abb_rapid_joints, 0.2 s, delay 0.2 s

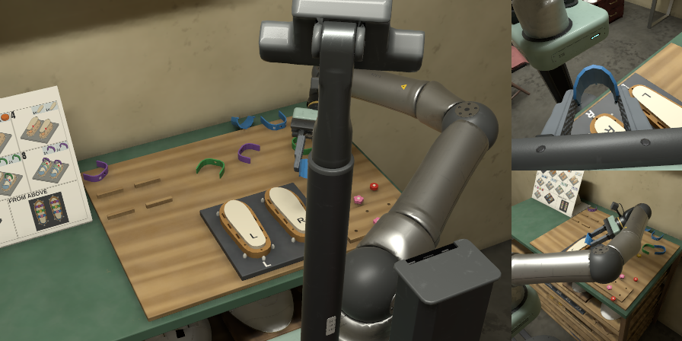R joints 65 76 81 88 160 -113 -113, 420 -106 181, -70 56 -45, 63 78 -1, 46. Torso joints 543. Base. Camera -688 532 1141, 72 -33 -61, -42 -91 -1
MoveAbsJ [65.3,76.5,80.8,88.2,160.1,-112.6,-112.5], vmax, fine, tool0;
g_MoveTo 46.0;
Set_torso [542.9];
Set_base [0.0,0.0,0.0];

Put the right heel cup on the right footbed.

MoveAbsJ [58.0,74.5,77.6,95.2,141.7,-111.8,-130.2], vmax, fine, tool0;
g_MoveTo 36.6;
